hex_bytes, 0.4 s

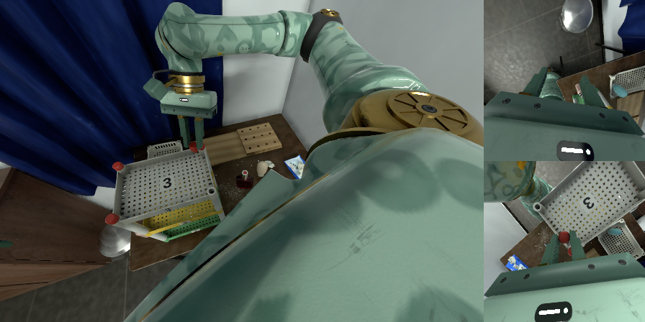R -121 310 258, -7 91 -42, -99 -1 15, 21. L -571 427 9, -3 100 8, 24 -7 97, 63. Base. Head -47 57. Camera 705, 0 84 55, 100 0 0

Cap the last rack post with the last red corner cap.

AEB5F6A60A127F43C8FF18008008008008008006C9800800800800800
